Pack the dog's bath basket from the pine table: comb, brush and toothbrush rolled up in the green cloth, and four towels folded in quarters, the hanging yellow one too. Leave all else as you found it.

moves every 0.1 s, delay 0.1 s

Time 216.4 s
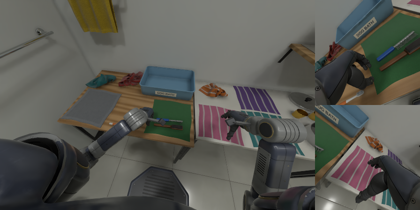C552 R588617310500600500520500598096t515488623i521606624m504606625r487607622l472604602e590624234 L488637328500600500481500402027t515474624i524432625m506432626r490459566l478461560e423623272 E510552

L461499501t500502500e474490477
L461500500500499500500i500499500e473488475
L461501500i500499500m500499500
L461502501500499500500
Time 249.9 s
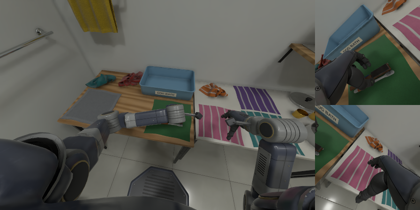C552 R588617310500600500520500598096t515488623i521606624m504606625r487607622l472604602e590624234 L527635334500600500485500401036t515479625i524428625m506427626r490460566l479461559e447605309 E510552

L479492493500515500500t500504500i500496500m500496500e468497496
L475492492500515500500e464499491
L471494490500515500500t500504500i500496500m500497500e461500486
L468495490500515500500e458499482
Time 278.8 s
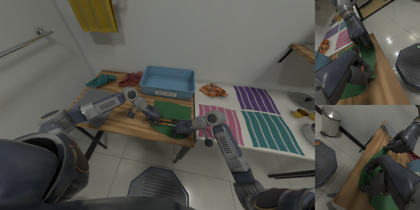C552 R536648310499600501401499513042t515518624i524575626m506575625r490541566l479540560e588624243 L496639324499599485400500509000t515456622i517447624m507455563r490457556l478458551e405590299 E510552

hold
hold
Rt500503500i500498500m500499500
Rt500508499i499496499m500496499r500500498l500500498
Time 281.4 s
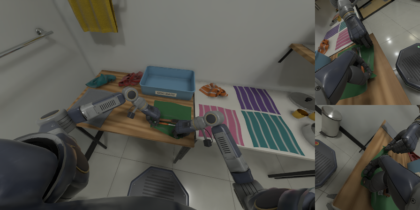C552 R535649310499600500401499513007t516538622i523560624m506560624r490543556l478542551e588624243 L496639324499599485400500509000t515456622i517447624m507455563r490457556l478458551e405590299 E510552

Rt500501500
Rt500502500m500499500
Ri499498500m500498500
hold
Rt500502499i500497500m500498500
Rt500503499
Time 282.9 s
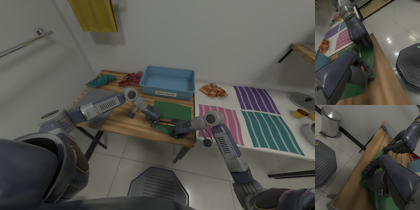C552 R535649310498600500401498514003t516540623i524558625m506557624r489543556l478542551e588624243 L496640324499599485400500509000t515456622i517446624m507455563r490457556l478458551e405590299 E510552

R500494500
R501492501499500501500
R501491501499500501500
R501491502498500500500
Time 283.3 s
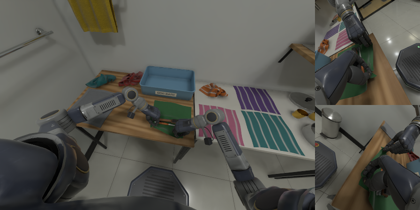C552 R535646311498600499401498514002t516540622i524558624m506557624r490543556l478542551e589623245 L496640324499599485400500509000t515456622i517447624m507455563r490457556l478458551e405590299 E510552

R501490503498500500500
R502490506496500500500 L500499500499500500500
R502489508494499501500 L500499501
R502489511494500501500 L500499502499500500500
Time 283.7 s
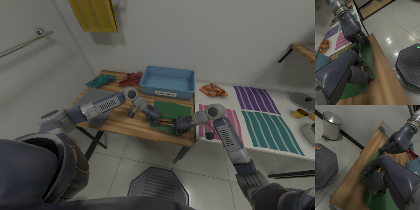C552 R536642313498600493401499513002t516540622i524557624m506557624r490543556l478542551e592621251 L496639325499599484400500509000t515456622i517447624m507455563r490457556l478458551e405590299 E510552

R502489513494500501500t500502500 L500498503498500501500
R503490514492500501500 L501497505496500501500
R503492516491500501500i499498500 L502496508494500500500
R502494517491500501500t500503499m500498500 L501497511494500501500
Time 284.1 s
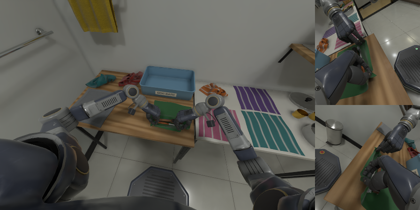C552 R537638319496598482401499513001t515540623i524557624m506557624r490543556l478542551e595615261 L497639327498598480400500509000t515456622i517447624m507455563r490457556l478458551e406589301 E510552

R502496517492500501500i499497500 L501497513493500501500
R502498517492500500500 L502498514492500501500
R503499518491500500500t501503499i500497499m500498499 L502499514492500501500
R502500518491500501500t501504499e496482525 L502501514492500501500
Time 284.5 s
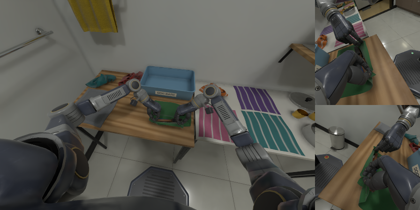C552 R537636326496595469401500513000t515541623i523556625m506556624r489543556l478542551e595608272 L497638332497595468400500509000t515456622i517447624m507455563r490457556l478458551e412588306 E510552

R502500517492500501500 L502502514492500500500
R501500510 L501501509495500500500
hold
Li506529483
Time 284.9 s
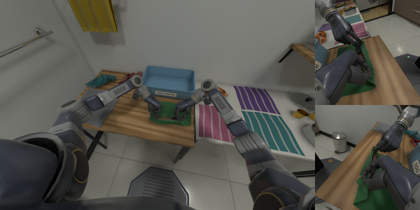C552 R538636332495591460401500513000t516541623i523556625m506556624r489543556l478542551e593602280 L498638337496591460400500509000t515456622i517447624m507455563r490457556l478458551e418588310 E510552

R501499498500501500500
hold
hold
Lt505471484
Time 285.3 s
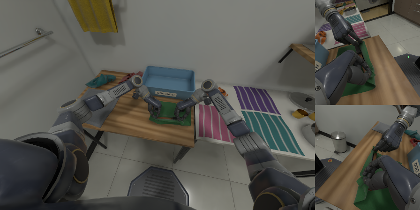C552 R538636332494591460401500514000t516541623i523556625m506556624r489543556l478542551e593602281 L498638337496592460400500509000t515456622i517447624m507455563r490457556l478458551e418588310 E510552

hold
R500501503498499500500 L500500502498500500500
R501502511495499501500 L501502509495500501500
R502503516493500501500 L501505513493500501500
R502504515492500501500 L501506513492500501500
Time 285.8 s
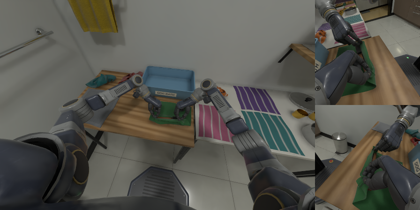C552 R538637334494590457401500513000t516541623i523556625m506556624r489543556l478542551e591601284 L498639339496590457400500509000t515456622i517447624m507455563r490457556l478458551e421588312 E510552

R501505513493500500500 L501505510493500501500e520496511
R501505510495500500500 L501504508495500500500e518496510
R501505508497500500500 L500505507496500500500i506530483
R501506507497500500500 L501506506497500501500
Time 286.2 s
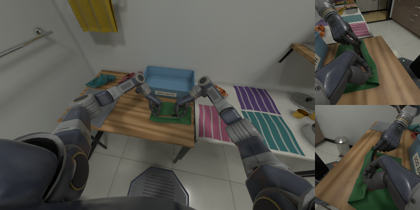C552 R539639340493585447401500513000t516541623i523556625m506556624r489543556l478542551e585595292 L498641343495585447400500510000t515456622i517447624m507455563r490457556l478458551e428587316 E510552

R501507506497500500500 L501507504497500501500i506530482
R501509504497500500500 L500507503496500500500i506530482
R500506502498500500500 L500506502497500500500
R501504500
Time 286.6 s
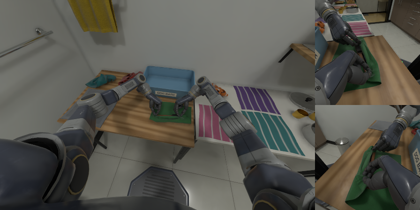C552 R539642343493582443401501513000t516541623i523556625m506555623r489543556l478542551e579591297 L499644346495581442400500509000t515457622i517447624m507455563r490457556l478458551e435587318 E510552

Lt505470483
hold
hold
R501502499500500500500t499503499r500500501 L500499500t504473486i505527485m500500501
R501500499t499498500i500501500m500503502r500500503l501499503 Lt502487494i502514493m500502503r500500503l501501503
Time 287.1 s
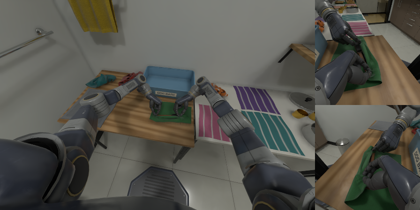C552 R539642343493581442401500513000t516541623i523556625m506554623r489543556l478542551e577590298 L499645346494581442400500510000t515457622i517447624m507455563r490457556l478458551e436587319 E510552

R501499499t499493501i500504500m500506502r501498508l501497505 L500498500t500504501i499498500m500500506r500502508l501503505
R501498499t499491501i500506500m500508502r500499506l500498504 L500497500t500510502i499492501m500501506r500501506l500502504
R500497499t499489501i500508500m500511502r500499503 L500497500t501515502i498488501m500500505
R500497499t499494501i500505501m500509502r500500502l500500502 L500498500t501510501i499491501r500500502l500500502
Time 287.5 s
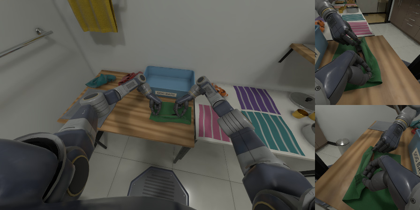C552 R539642343492581442401500513008t515535624i523559625m506558624r490541562l479539556e577589298 L499644346494581442400500509000t514461623i516444624m507456568r490459562l478461556e436587318 E510552

R500497499t500494501i500505501m500507501r500500502 L500498500t500508501i499493501m500500502r500500502
Rt500496500i500504500r500500502 L500497499t500504500m499500502r500500502
R500498499t500495500i500504500m500503500r500500502l501500502 L500497499t500505500i500495500m499500502l501500502
R501498499t500497500m500501500 L500498500t500502500i500498500m500500502r500501501
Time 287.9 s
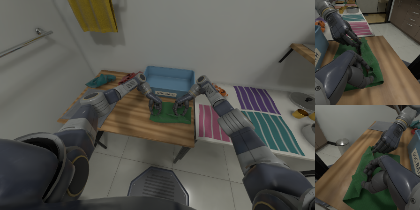C552 R539641344492581442401500513025t515527625i523567625m506568626r490541564l478539557e577589298 L499643347494581442400500510013t515473625i515434626m507457572r490459565l478461558e437586319 E510552

R501497499t500495500i500504500m500504499r500499501 L499498500t500505500i500495500
R501497499t500497500m500503500l500500501 L499496500t500503500m500500501r500501501
R501495500505500499500t500497500i500503500m500503500 L499494500505500499500t500504500i500496500
R501492500510500499500t500498500i500503500m500502500 L499491501510500499500
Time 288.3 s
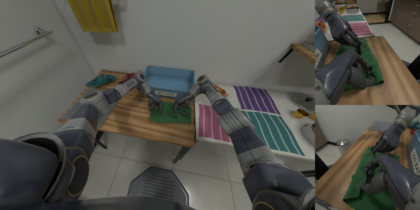C552 R539640344492581442401500513034t515522624i523571625m506572625r490540566l479539559e577588298 L498642347494581442400500510020t515477624i515429626m506457574r490460566l479461559e437586319 E510552

R503489499512501499500i500502500 L499488501512500499500
R504486500512500499500t500498500i500502500m500502500 L499485502512500499500t501502500i500498500
R504485501512500499500m500501500 L498483503512500499500e483490498
R503485502511500499500e515500492 L498484504512500499500t500501500i500499500e484489498
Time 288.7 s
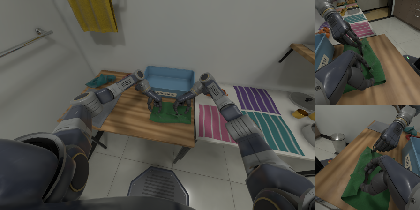C552 R541636345494590456401500513038t515520624i524574625m506574625r490540566l479539560e585592293 L498638349496590456400500510023t515480624i515427626m506457574r490460566l479461559e428585317 E510552

R502490501507500499500 L499490502507500499500
L500496500
hold
L500500499500500500500
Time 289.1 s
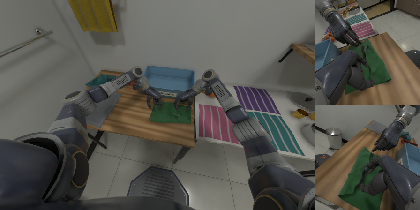C552 R542632347495594466401500514040t514519624i524574625m506574625r490540566l479539560e590593290 L498634351497594466400500510025t515481624i515426626m506457574r490460566l479461559e423581316 E510552

hold
R500499498
hold
L500499499
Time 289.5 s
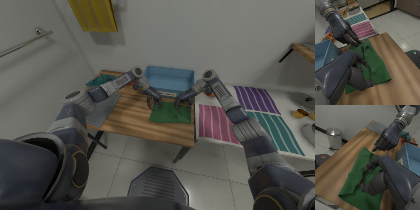C552 R542632347495594466401500514040t514519624i524574625m506574625r490540566l479539560e590593290 L498634351497594466400500510025t515481624i515426626m506457574r490460566l479461559e423581316 E510552

hold
Lt500503501i500495501m500500504
Lt500513501i502486501m499499519
Lt500523500i506476500m498471544
Lt500526498i506478499m500445545
Lt500519497i506486498m501447527
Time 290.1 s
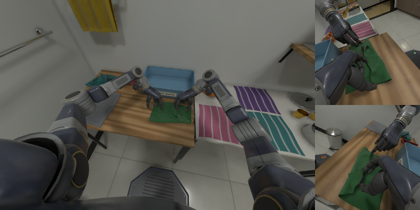C552 R542632347495594466401500514040t514519624i524574625m506574625r490540566l479539560e590593290 L498634351497594466400500510058t515498625i519406627m505444610r490460566l479461559e423581316 E510552

Li503492498m502464506
Li502496499m501484500
hold
hold
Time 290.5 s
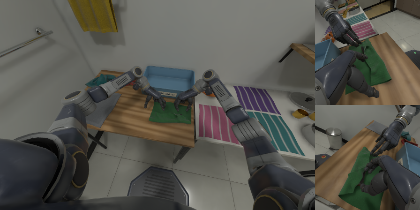C552 R542632347495594466401500514040t514519624i524574625m506574625r490540566l479539560e590593290 L498634351497594466400500510096t515512623i523394624m506395626r490460566l479461559e423581316 E510552

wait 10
R500500490504501500500t501502500m500499500 L500499500502500500500t500498501i500502501m500503500
R499500480507502499500t501507499i500497500m500497499r500500499l500500499 L500499501503500500500t500495502i500504501m500504500
R498500476508502499500t500504500m500497500r500501500l501500500 L501499501504500500500i500504501m500504500
R497500478508502499500t500504500i500495500m500495500 L501499502504500499500t500494501i500505501m500504500
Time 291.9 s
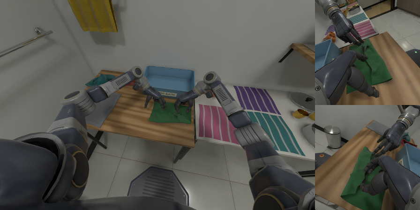C552 R541632343495596471401500515037t515522624i524574625m506573625r490540566l478539559e593597285 L498634351497595468400500510096t515510624i524397625m506396626r490460566l479461559e423581316 E510552

R497501481508503499500t500503500i500495500 L501499503504500499500i500504500m500504500
R497501482507502499500t500504500i500495500m500495500 L501499503503500500500t500497500i500504500m500504500
R498502483507502499500t500504500i500495500m500495500 L501499503503500500500t500497500i500503500m500504500
R498502484507502499500t500503500i500495500m500495500e505511480 L501499503504500500500t500496500i500504500m500504500
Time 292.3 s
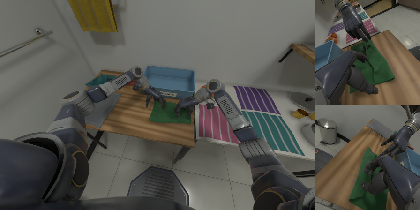C552 R540633335496599483402499518026t515527624i524568625m506568625r490541566l479539560e597605274 L498634353497596473400500510087t515504625i524403626m506401626r490460566l479461559e422581316 E510552

R497504485506501499500t500504500i500495500m500495500 L501500503504500500500m500504500
R496508486505500499500t500504500i500495500m500496500 L501500503505500499500t500497500i500503500m500504500
R496512488505500500500t500504500i500497500m500497500 L501500504505500499500t500497500i500503500m500505500
R496514489505500500500t500502499 L501500504505500499500t500497500i500503500m500505500
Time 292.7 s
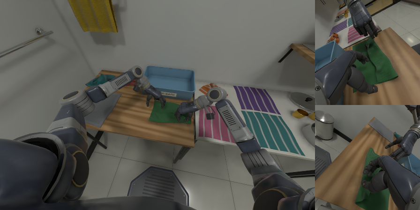C552 R539635329497600493402499520015t515531624i524561625m506562625r490541566l479539560e598610266 L499634355498598479400500510078t515500625i523407626m506406626r490460566l479461559e422581316 E510552

R497513490504500499500t500507498i500496499m500496499r500500497l500500498 L502500504505500500500t500497500i500503500m500505500
R498511493504500499500t500501500i500499500m500499500r500499500l499500500 L502500504504500500500t500497500i500503500m500505500
R500508500t500503499i500498499m500498499r500500499l500500499 L502500504504500500500t500497500i500503500m500504500
R502505505t500505499i499497499m500498499r500500497l500500498 L502500504505500499500t500497500i500503500m500505500
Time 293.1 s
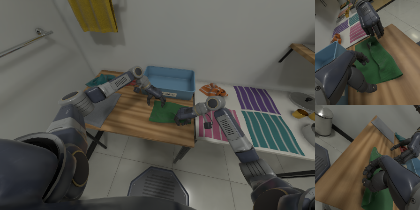C552 R538641326498600500402498520007t515536623i524558625m506558625r490540565l479539558e596615259 L499634358498599486400500510069t515496625i523411626m506412626r490460566l479461559e422581316 E510552

R504503509t500498501i500501500m500501500r500500501l500500501 L501501504505500499500t500497500i500503500
R504502512m500502501 L501501504504500500500t500497500i500503500m500505500
R504500512r500500502 L502501504504500500500t500497500i500504500
R505499511r500500501 L502501504504500499500t500497500i500504500m500504500
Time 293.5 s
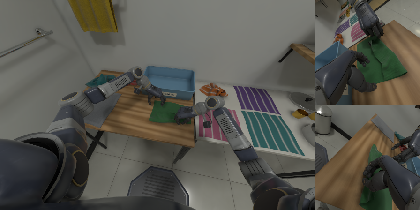C552 R539643330498600500402498520008t515536624i523558625m506559625r490540565l478539559e596614261 L500635360499600492400500510061t515493625i523415626m506418626r490460566l479461559e421582315 E510552

R505498512 L501501503503500499500t500497500i500504500
R505497513 L501501503503500500500t500497500i500504500m500504500e501497502
R504497512 L502501504503500500500t500497500i500505500
R505498512 L502501504503500500500t500496500i500505500
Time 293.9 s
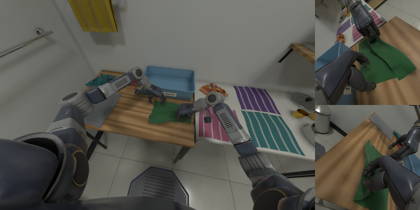C552 R541642335498600500402498520010t515534624i523559625m506559625r490540566l478539560e596612265 L501635363500600497400500510053t515489625i523419626m506422626r490460566l479461559e421582315 E510552

R505498512 L502501504503501499500t500496500m500501500
R505498512e502491510 L501502504503501499500t500496500i500503500m500502500
R504498512e502491510 L501502504503501499500t500495500
R505499512e500492510 L501503504504502499500t500496499i500503499m500503499
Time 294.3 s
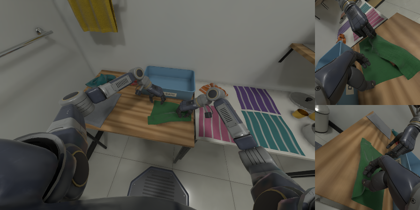C552 R543642341498600500402498520010t515534624i523559625m506559625r490540566l478539560e597608269 L502636365501600502401500511045t515485625i523425626m506425626r490460566l479461559e422582315 E510552

R505499511e499493509 L501503504503502499500t501487498i500508499m500507498r500499498l500500498
R505499511501500500500e499493509 L501503504503501499500t500498500i500502500m500501500r500499500l500500501
R506499512502500500500 L502503504503501499500t500495500i500502500m500502500r500500499l500500499
R506499512503500500500 L502503505503501499500t499504501i500497500m500497501r500500501l500500501
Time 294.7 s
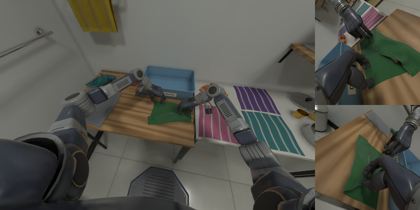C552 R546642346498600500402498520010t515534624i523559625m506559625r490540566l478539560e597606273 L502638367502600506401501513030t516475624i523430625m506430624r490459565l479461559e423583315 E510552

R506500511503500500500 L502502505503501499500
R506500511503500500500 L502502505503501499500t500502500m500499500r500500501
R507500511503500499500 L501503505503501499500
R506501510503500499500 L501503505503501499500
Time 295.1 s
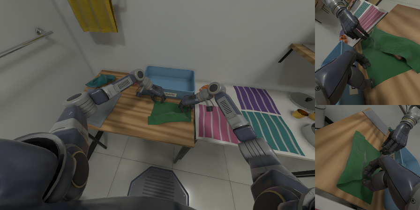C552 R548642352498600504402497520010t515534624i523559625m506559625r490540566l478539560e596604276 L503639370504599511401502515036t515479625i523428625m506427625r490459566l478461559e424584315 E510552

R504500506 L501502503
R501499501501500500500 L500500500501500500500
hold
hold
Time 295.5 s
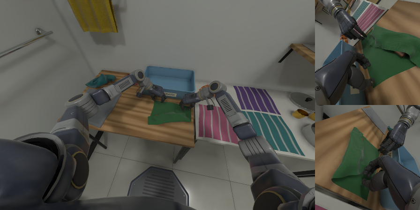C552 R550642355499600507402497520010t515534624i523559625m506559625r490540566l478539560e596603277 L504641372505599513401502516035t515478624i523428625m506428625r490460566l478461559e425585315 E510552

R504500504502501500500t500497500i500504500m500503500 L501501502
R507501509503501500500t500496500i500505500m500505500 L502503505501500500500
R508501511504501501500t500494500i500506500m500506500 L502504505
R507501510504501501500 L502504505502500499500
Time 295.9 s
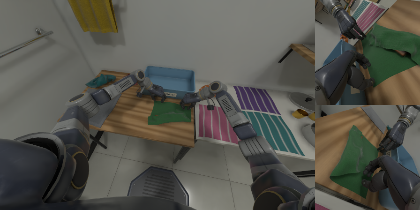C552 R552643358499600509402497521015t515532624i523562625m506562625r490540566l478539560e596603277 L504641373504599514401502515035t515478624i523428625m506428625r490460566l478461559e426585316 E510552

R507502508504501500500t500494500i500505500m500505500 L501504504
R506502506504501500500t500496500 L501504503501500500500
R504502505504501500500t500494500i500506500m500506500 L501504503501500500500
R503503504503501500500 L501504502502500500500
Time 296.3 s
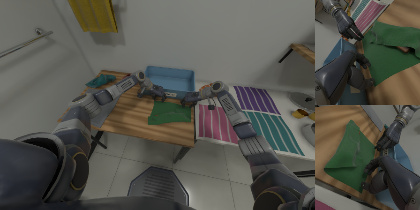C552 R555643362498599515403495522027t515526624i524568625m506568625r490540566l478539560e596603277 L505644376505599516401503515035t515478624i523428625m506428625r490460566l478461559e428586316 E510552

R502504503502501500500 L500505501
R501504501 L499505500
R501505501 L500505500
R501506501 L500506500
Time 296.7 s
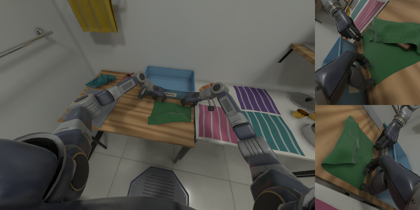C552 R556645364498598518403494523036t515522624i524572625m506572625r490540566l478539560e595604277 L505646377505598517401502516036t515478624i523428625m506428625r490460566l478461559e428587316 E510552

R501507500 L500506500
R500507500 L500505499
R500504499 L500503499
hold
